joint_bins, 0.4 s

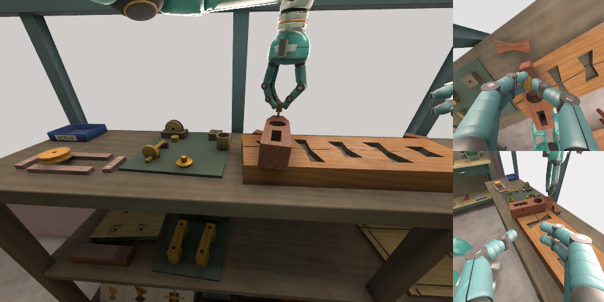R joints 52 23 5 85 86 -98 34, 526 -86 179, -1 90 -44, 100 1 0, 37, tips 0 -28 145, 12 26 146, -12 26 146. L joints 90 36 -52 56 -106 99 -60, 619 165 138, 2 -1 -100, -8 -100 1, 5, tips 0 12 146, 12 -8 147, -12 -12 147. Torso joints 466. Base. Head 33 28. Camera 184 50 223, 74 48 -47, 54 -84 0

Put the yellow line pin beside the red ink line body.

128 128 128 128 128 128 128 75 128 128 128 128 128 128 128 128 128 125 127 127 128 127 124 128 0 128 128 128 128 128 128 128 128 128 128 128 128 128 128 128
